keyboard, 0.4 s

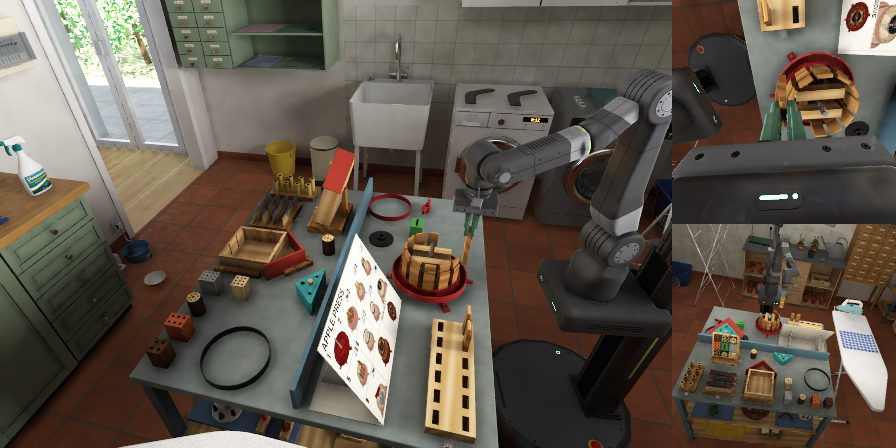R 347 673 866, 0 100 -1, -97 0 25, 7. Base. Camera 979, -2 59 81, 100 4 0

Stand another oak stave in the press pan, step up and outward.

> d14 f38 w78 x7
